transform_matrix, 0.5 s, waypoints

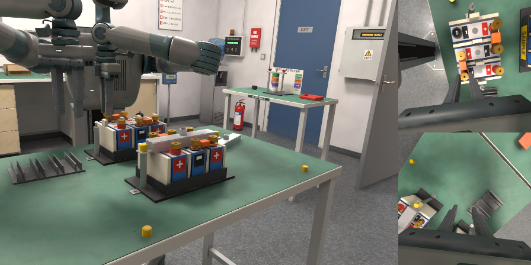R 584 -201 202, 0 0 -100, -71 -71 0, 44. L 335 -54 147, 0 -1 -100, 98 20 0, 23. Base. Camera 1441 -287 378, -85 46 -26, 47 88 5
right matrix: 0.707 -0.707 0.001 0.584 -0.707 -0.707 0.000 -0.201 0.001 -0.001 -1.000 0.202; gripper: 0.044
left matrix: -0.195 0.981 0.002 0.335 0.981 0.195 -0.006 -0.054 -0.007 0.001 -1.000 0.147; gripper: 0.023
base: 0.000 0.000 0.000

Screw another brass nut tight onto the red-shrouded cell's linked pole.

right matrix: 0.701 -0.713 0.002 0.584 -0.713 -0.701 -0.001 -0.201 0.003 -0.001 -1.000 0.202
left matrix: -0.684 0.729 0.004 0.335 0.729 0.684 -0.003 -0.054 -0.005 0.001 -1.000 0.147; gripper: 0.035
base: 0.000 -0.001 0.000
